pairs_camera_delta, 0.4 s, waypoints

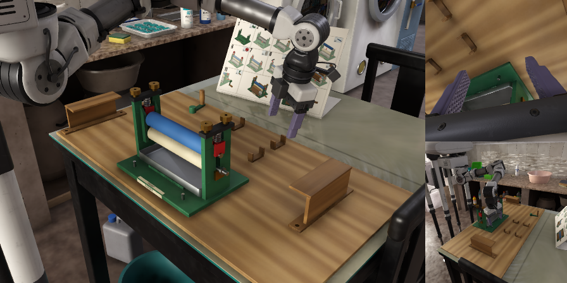R 163 -47 971, -15 77 62, 38 62 -68, 78. Base. Camera 609, 0 -87 -49

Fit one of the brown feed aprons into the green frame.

position x=+142 y=+61 z=-17 rotation rx=+5.2 ry=-16.6 rz=-12.5 | base forward=+0 left=+0 turn_left=+0.0
